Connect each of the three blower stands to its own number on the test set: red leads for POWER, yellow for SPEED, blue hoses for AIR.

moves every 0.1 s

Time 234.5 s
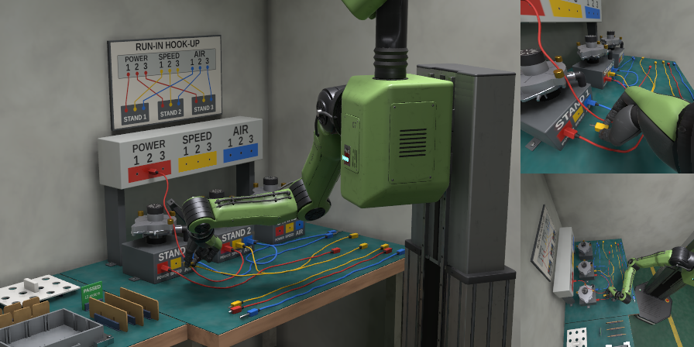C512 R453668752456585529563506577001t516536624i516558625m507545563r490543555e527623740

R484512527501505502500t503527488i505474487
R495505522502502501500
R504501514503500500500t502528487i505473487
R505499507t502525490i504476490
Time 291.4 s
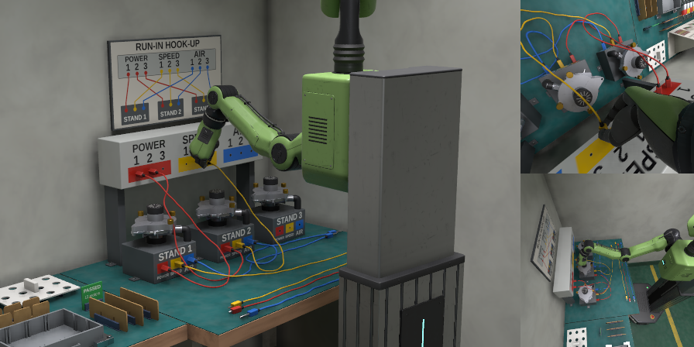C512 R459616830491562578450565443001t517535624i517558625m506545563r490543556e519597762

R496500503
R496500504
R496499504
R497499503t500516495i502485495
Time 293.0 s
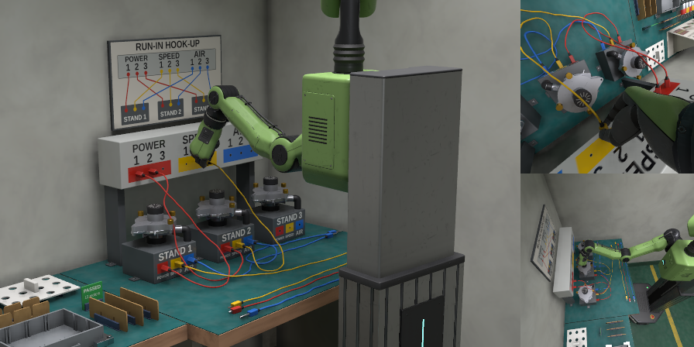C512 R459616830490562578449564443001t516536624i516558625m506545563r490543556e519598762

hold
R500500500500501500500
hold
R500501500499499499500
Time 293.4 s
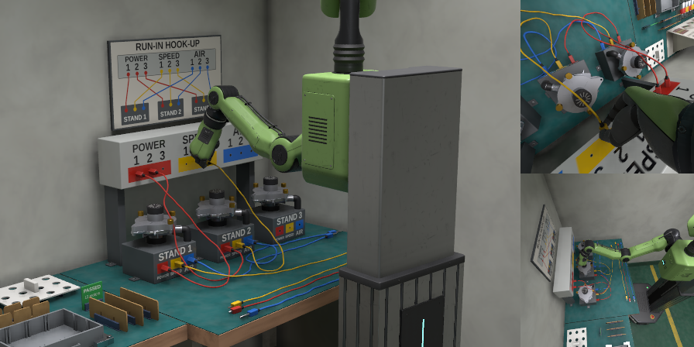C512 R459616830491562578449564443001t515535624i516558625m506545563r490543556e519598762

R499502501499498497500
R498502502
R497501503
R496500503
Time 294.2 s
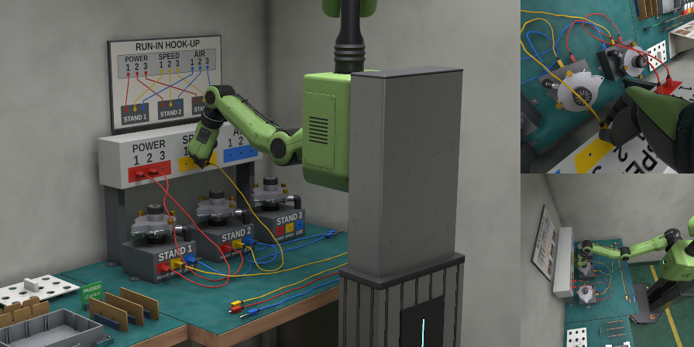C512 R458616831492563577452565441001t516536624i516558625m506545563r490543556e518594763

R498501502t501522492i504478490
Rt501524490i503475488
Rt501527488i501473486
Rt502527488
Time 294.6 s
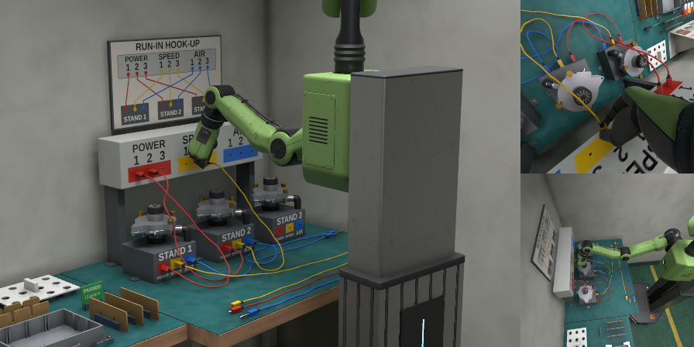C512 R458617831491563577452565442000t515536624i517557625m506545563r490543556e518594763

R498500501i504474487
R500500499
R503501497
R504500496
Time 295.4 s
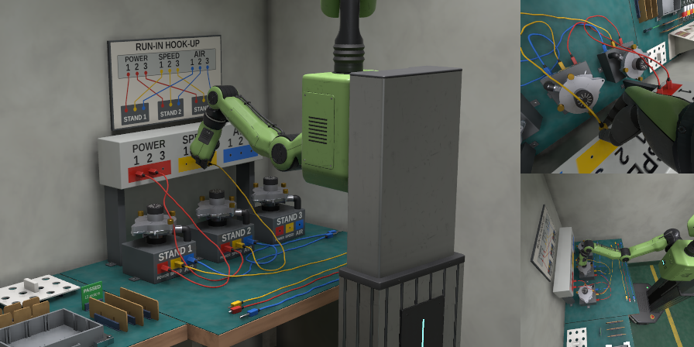C512 R459617830491563577451565441001t516535625i516558625m506545563r490543556e519597762

hold
hold
hold
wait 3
R499497501
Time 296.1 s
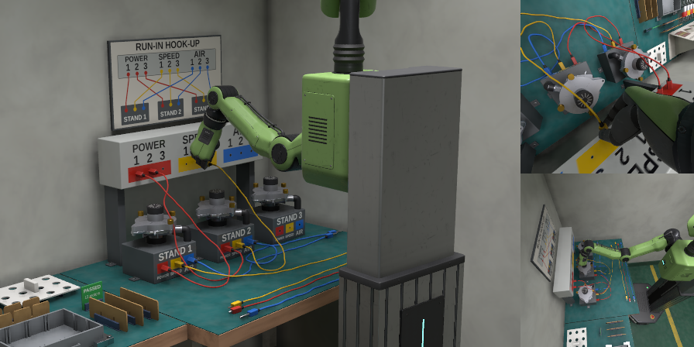C512 R460617830491563577452565441001t516535625i516558626m506545563r490543556e519597762

R497495502499500499500
R496497503
R496499504500500500500
R496500504
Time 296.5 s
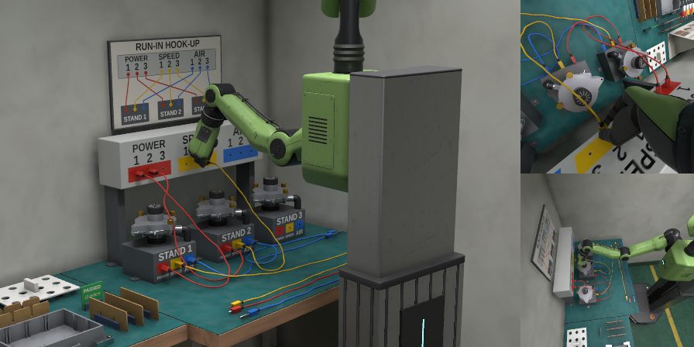C512 R458616831492563577452565441001t516535625i516558626m506545563r490543556e518594763

R497499503
hold
R499500501t501514495i502485494
R499500501t501516494i502483493
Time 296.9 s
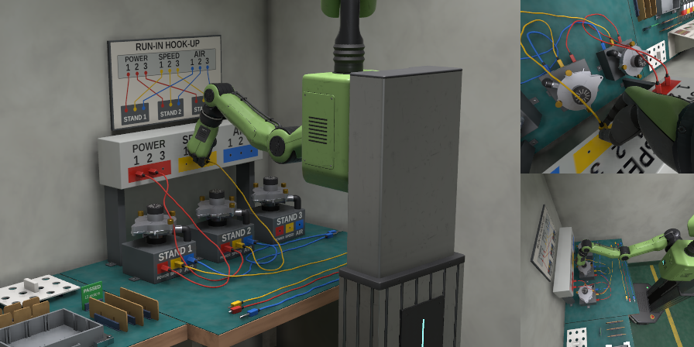C512 R457615832492563577452565441001t516535624i516558626m506545563r490543556e518592764

Rt501519493i503480492
Rt502522491i504478490
R499500501t504529487i506472486
R496501504t505537481i507465479
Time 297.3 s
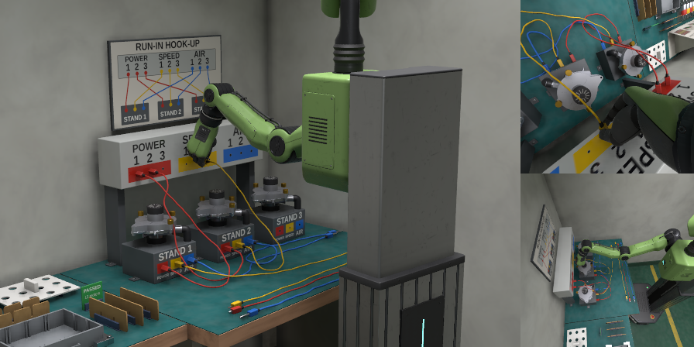C512 R457615832492563577452565441000t515536624i517558625m506545563r490543556e517592764

R493501507501500500500t505537480i507464478
R493500508i508463478
R494500508t504537480
R494499509
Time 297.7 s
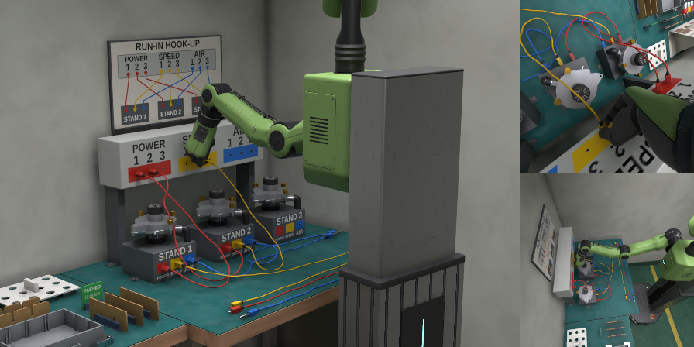C512 R456616833492563577452566441000t517537624i516558625m506545563r490543556e517589765

R494499509
R493498509
R493498509
R495499508
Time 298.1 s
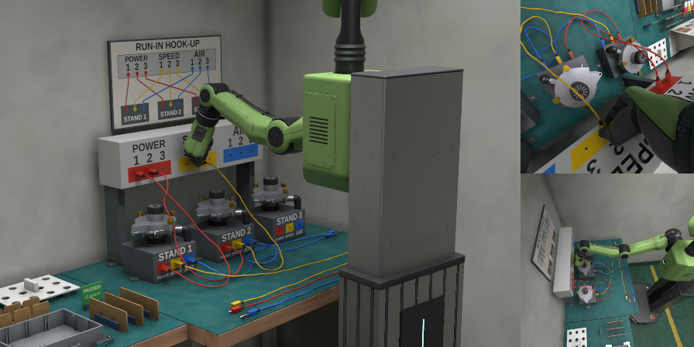C512 R455616834493564577453566441000t518538624i516558625m506545563r490543556e516587766

R497500509502500501500
R496499509
R495499508
R497499505501500501500
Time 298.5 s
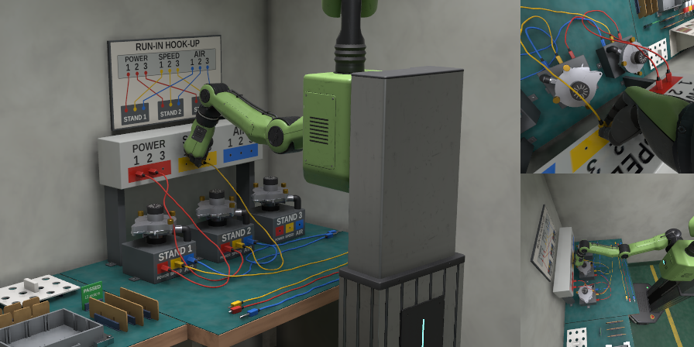C512 R455616834492563577453566441000t518538624i516559625m506545563r490543556e516587766

R499500502
R500500500500500501500
R501500499
R501500500
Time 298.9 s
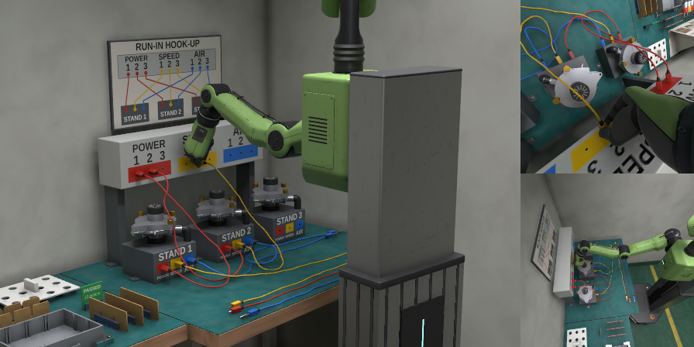C512 R455616834492563577452566441000t517537624i516558625m506545563r490543556e517589765

hold
Rt503531485i506468484
Rt502523490i505475489m500501499r500500499
Rt501515495i503484494
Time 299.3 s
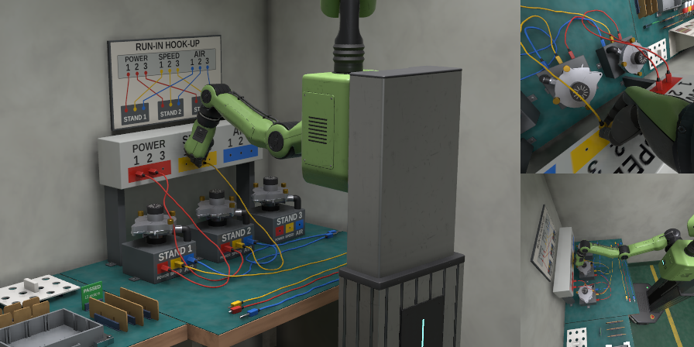C512 R455616833492563577452566441000t516537624i516559626m506546562r490544555e517590765

Rt500505498i501494498m500499500
Rt500499500i500501500m500499501r500500501
Rt500499500i499502500
Rt500498500i499502500
Rt500497499i499503499
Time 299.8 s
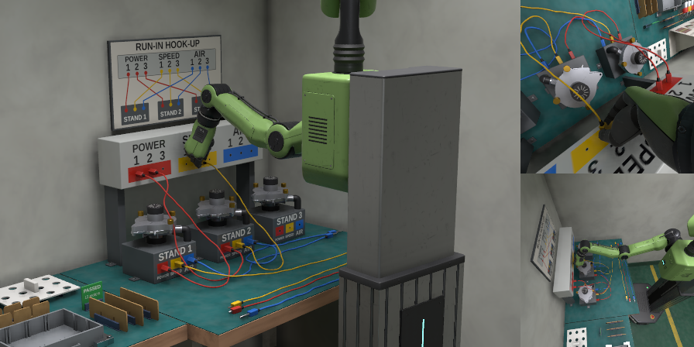C512 R455616834492563577452566441004t516535624i515562626m506545563r490544556e517590765

Rt500494500i500504499m500501503r500498504
Ri500503500m500499504r500497506
R500499499t499497501i500501500m500499508r500497507
R501495494i500499500m500499504r500499505
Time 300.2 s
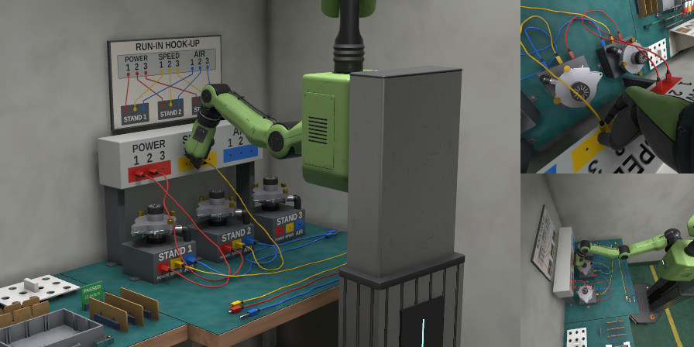C512 R456616834492563577452566442011t516529624i515566625m507544567r490540562e517590765

R503492489499500500500r500500504
R509488484498500500500m500500502
R517486481497502499500
R532489484496508500500r500500501
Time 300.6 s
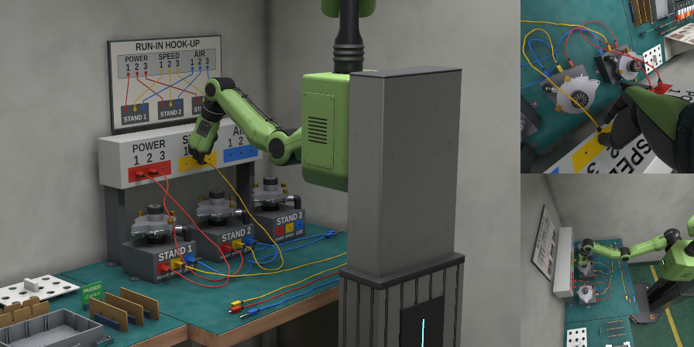C512 R460611827492565575452564440010t515529625i515565625m507543571r490540565e517594762

R545494489497514503500m500500502
R549502495502517508500m500500502
R547508499507518512500m500500502
R543510501509519514500
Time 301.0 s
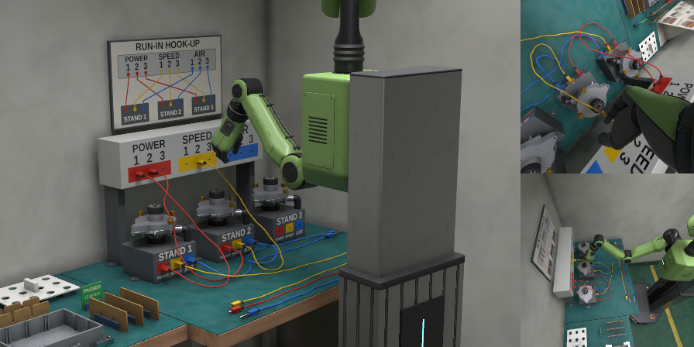C512 R480611824503563578432558455010t515529625i515564625m507543573r490540566e528611759

R539509502509520516500
R535507502507521517500m499500501
R532506503504521517500
R531507503501522516500
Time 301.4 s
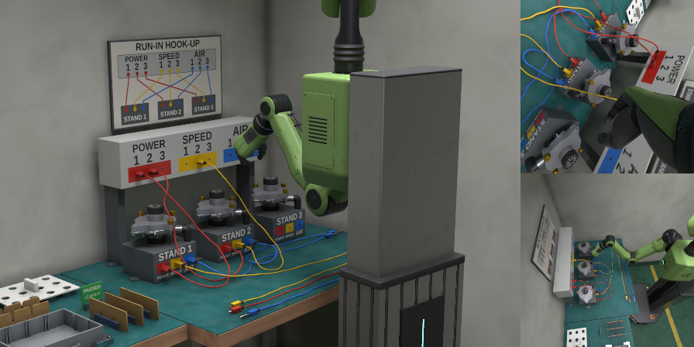C512 R495614825513557581410541486010t515529625i515564625m506543574r490540566e543625754

R531509502497523515500
R534512502493523512500
R537516502491524509500
R544521503491524506500
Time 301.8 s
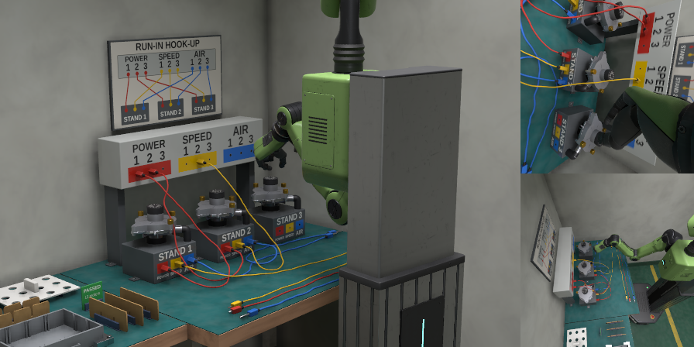C512 R511620825528568568404523517010t515529625i515564625m506543574r490540566e556630755

R550525504493524503500
R553528504499522504500
R553530503505519506500
R552531502508516508500
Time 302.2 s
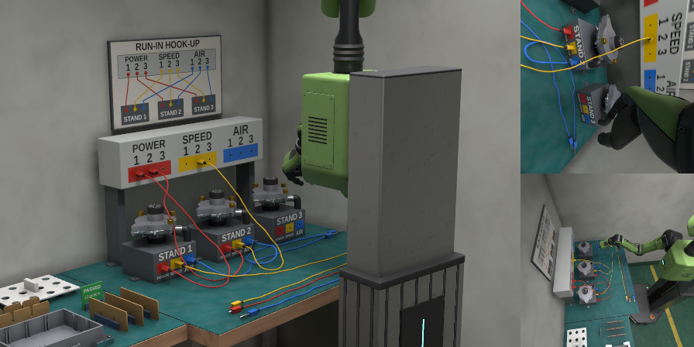C512 R531631826542572555412518544010t515529625i515564625m506543574r490540566e580633753

R550532502508514510500
R547534501507510510500
R545535501505507510500
R544537501502505508500
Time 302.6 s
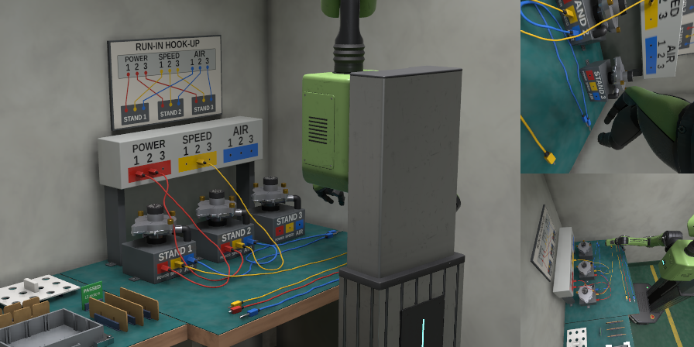C512 R555647828541573554421499561010t515529625i515564625m506543574r490540566e613627747

R541538501499504505500
R532536502497503501500
R522533502497501499500
R513525501497500500500
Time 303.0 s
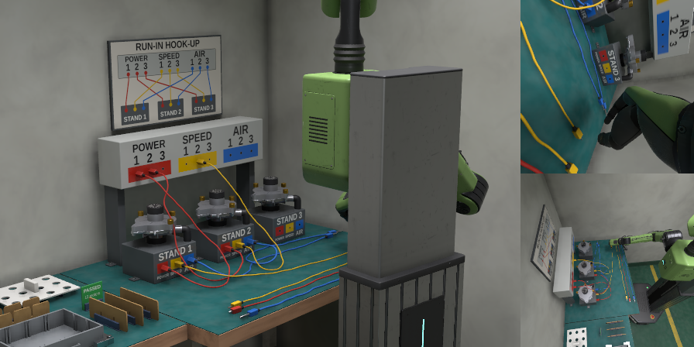C512 R570663829540576550424498564010t515529625i515564625m506543574r490540566e626619744

R506518499
R502509499499500500500
hold
hold
R500500500
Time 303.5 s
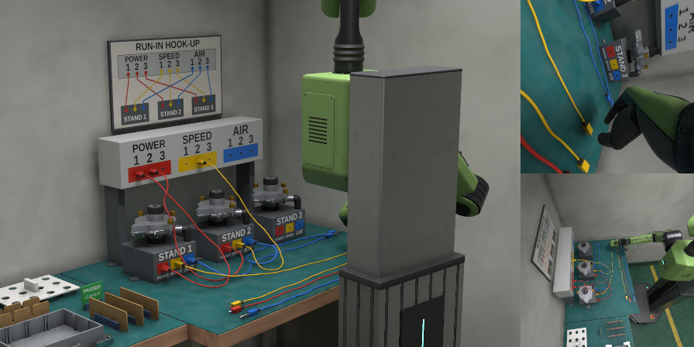C512 R571668828540577549424499564010t515529625i515564625m506543574r490540566e626620742

hold
R500502500
R499504501
R499508502499501501500
R499514503498502501500
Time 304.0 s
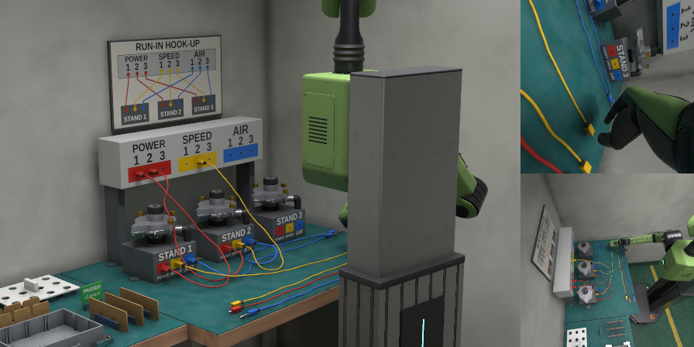C512 R571670829540578548424499565010t515529625i515564625m506543574r490540566e625621742

R500518503498502501500
R500518503498502501500
R501515503
R501510502499500501500
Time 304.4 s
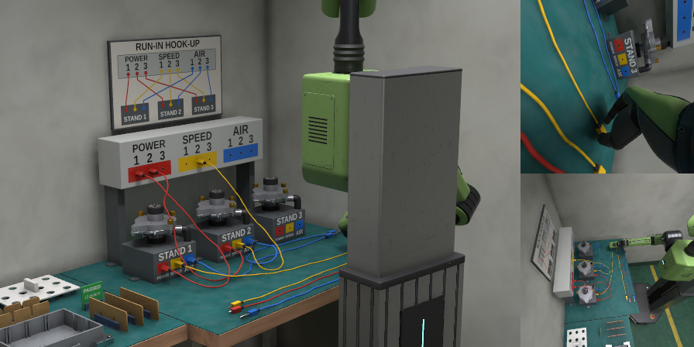C512 R571677830541580545426500567010t515529625i515564625m506543574r490540566e620625741

R501505501
hold
R500500500500500500500
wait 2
Rt500505500i500496500
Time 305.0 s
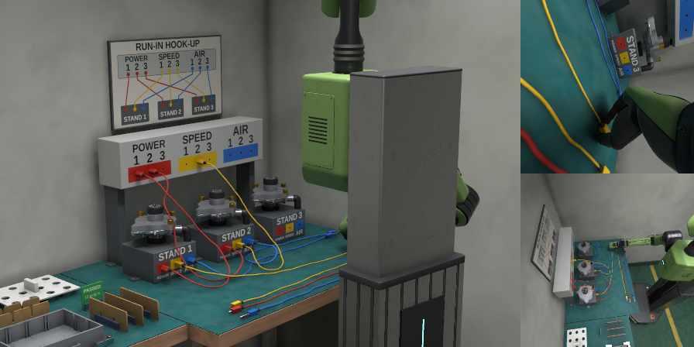C512 R572679830540580544426500567010t515529625i515564625m506543574r490540566e620626741

hold
Rt500506500i500496500
Rt500505500i500496500
Rt500505500i500495500
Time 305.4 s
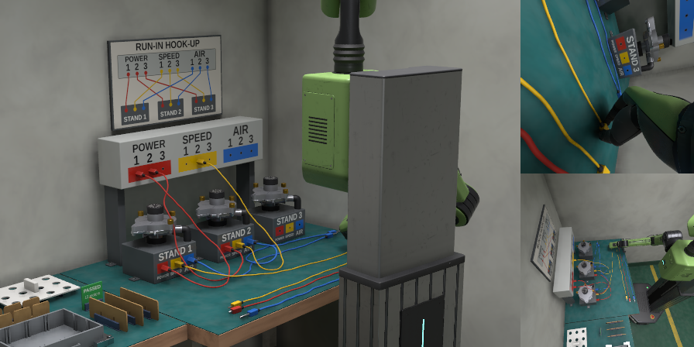C512 R572679830540580544426500567002t515535625i515560626m506543574r490540566e620626741

Rt501505498i501495498
Rt502516494i503485494m500500497r500500497
Rt503526489i505476489
Rt503528488i504475488m500500497r500500497
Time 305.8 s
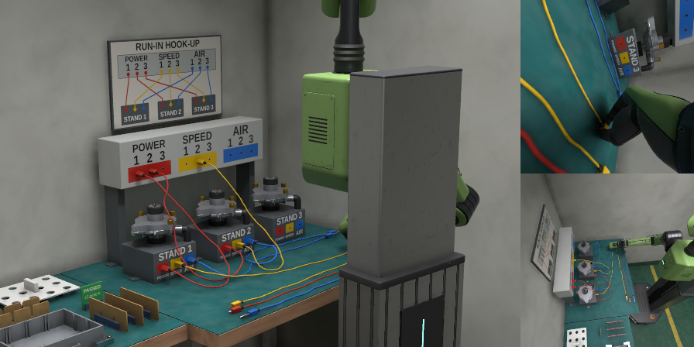C512 R572679830540580544426500567000t515536624i516558625m506544572r490540563e620626741

Ri505474488m500500497r500500497
R499497500m500500497
R498491498m500500497r500500497
R495482496501500500500m500500497r500500497
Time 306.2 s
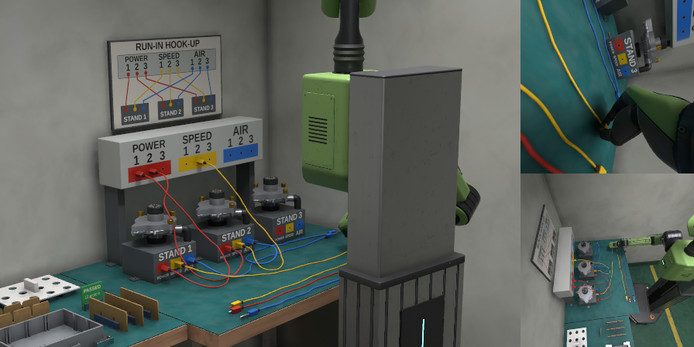C512 R571677830540580545426500567000t514537624i516558625m506544568r490540560e620625741

R491474494502500500500
R485467492502497498500t505527488m500500497r500501497
R477461489503494494500
R469457486503490491500m500500497
